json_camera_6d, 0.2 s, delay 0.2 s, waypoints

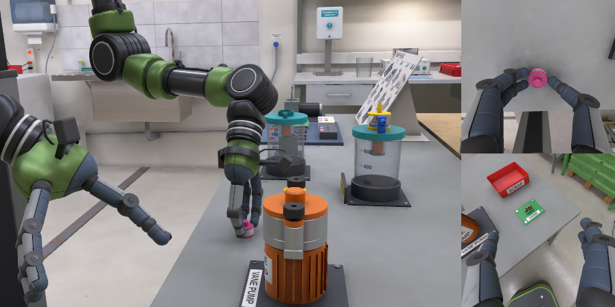R -134 106 498, 55 77 -33, -69 19 -70, 126, tips 0 -75 146, 12 74 147, -12 74 147. L 24 123 846, 4 96 28, -32 27 -91, 30, tips 0 24 145, 12 -23 146, -12 -23 147. Base. Camera 351, -2 -97 -25
{"right": {"position": [-0.134, 0.106, 0.498], "rotation": [0.475, -0.607, -0.637, -0.690, 0.193, -0.698], "gripper": 0.126, "thumb": [0.000, -0.075, 0.146], "index": [0.012, 0.074, 0.147], "middle": [-0.012, 0.074, 0.147]}, "left": {"position": [0.024, 0.123, 0.846], "rotation": [0.946, 0.056, -0.318, -0.321, 0.274, -0.907], "gripper": 0.030, "thumb": [0.000, 0.024, 0.145], "index": [0.012, -0.023, 0.146], "middle": [-0.012, -0.023, 0.147]}, "base": [0.000, 0.000, 0.000]}

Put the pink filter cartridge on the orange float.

{"right": {"position": [-0.134, 0.106, 0.498], "rotation": [0.474, -0.605, -0.639, -0.690, 0.196, -0.697], "gripper": 0.126, "thumb": [0.000, -0.075, 0.146], "index": [0.012, 0.074, 0.147], "middle": [-0.012, 0.074, 0.147]}, "left": {"position": [0.024, 0.123, 0.846], "rotation": [0.944, 0.064, -0.324, -0.329, 0.272, -0.904], "gripper": 0.022, "thumb": [0.000, 0.020, 0.145], "index": [0.012, -0.019, 0.146], "middle": [-0.012, -0.018, 0.147]}, "base": [0.000, 0.000, 0.000]}
